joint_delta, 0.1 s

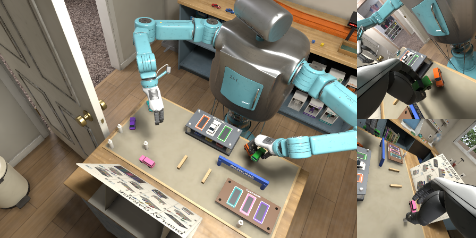R joints 106 50 -84 99 97 -63 -2, 542 -169 1051, 0 0 -100, 62 78 0, 34, tips 15 22 124, 21 71 125, 4 72 125. L joints 117 69 -108 115 127 -66 -61, 395 236 987, 0 1 -100, 15 99 1, 22, tips 15 -28 124, 21 -66 125, 4 -66 125. Torso joints 268. Base. Camera 1009 279 1910, -48 -35 -81, -62 79 2

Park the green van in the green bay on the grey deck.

R502501501502501498501499t500500500i500500500m500501500 L516442487575446611668485t501494498i500504499m500502499 T499 B500500500
